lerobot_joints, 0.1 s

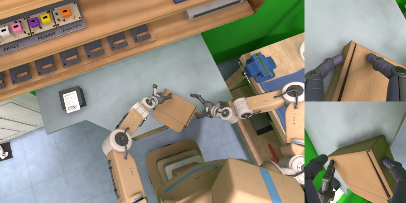R joints 83 38 -123 119 -17 -43 -45, 411 -133 968, 53 38 -76, -81 -2 -58, 103, tips 0 -60 146, 0 60 146. L joints 83 7 -127 64 -9 7 -134, 528 0 946, 31 -60 -74, -45 -78 44, 43, tips 0 30 146, 0 -29 147. Torso joints 632. Base. Camera 239 185 2087, 23 -9 -97, -32 -95 1
{"right_j1.pos": 83.3, "right_j2.pos": 37.7, "right_j3.pos": -122.6, "right_j4.pos": 119.0, "right_j5.pos": -17.0, "right_j6.pos": -43.5, "right_j7.pos": -45.2, "right_grip.pos": 82, "right_thumb_x.pos": 0.0, "right_thumb_y.pos": -60.1, "right_thumb_z.pos": 145.9, "right_index_x.pos": 0.0, "right_index_y.pos": 59.5, "right_index_z.pos": 146.0, "left_j1.pos": 82.8, "left_j2.pos": 7.4, "left_j3.pos": -127.3, "left_j4.pos": 64.1, "left_j5.pos": -9.4, "left_j6.pos": 6.6, "left_j7.pos": -133.6, "left_grip.pos": 34, "left_thumb_x.pos": 0.0, "left_thumb_y.pos": 29.8, "left_thumb_z.pos": 146.4, "left_index_x.pos": 0.0, "left_index_y.pos": -29.4, "left_index_z.pos": 147.0, "t1.pos": 631.5, "forward.pos": 0.0, "left.pos": 0.0, "turn_left.pos": 0.0}

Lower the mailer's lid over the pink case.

{"right_j1.pos": 83.4, "right_j2.pos": 37.0, "right_j3.pos": -122.3, "right_j4.pos": 118.3, "right_j5.pos": -17.5, "right_j6.pos": -43.0, "right_j7.pos": -44.5, "right_grip.pos": 81, "right_thumb_x.pos": 0.0, "right_thumb_y.pos": -60.1, "right_thumb_z.pos": 146.5, "right_index_x.pos": 0.0, "right_index_y.pos": 59.2, "right_index_z.pos": 146.0, "left_j1.pos": 82.6, "left_j2.pos": 7.2, "left_j3.pos": -127.3, "left_j4.pos": 63.8, "left_j5.pos": -9.7, "left_j6.pos": 6.5, "left_j7.pos": -133.4, "left_grip.pos": 22, "left_thumb_x.pos": 0.0, "left_thumb_y.pos": 26.6, "left_thumb_z.pos": 145.2, "left_index_x.pos": 0.0, "left_index_y.pos": -24.8, "left_index_z.pos": 146.4, "t1.pos": 631.2, "forward.pos": 0.0, "left.pos": 0.0, "turn_left.pos": 0.0}
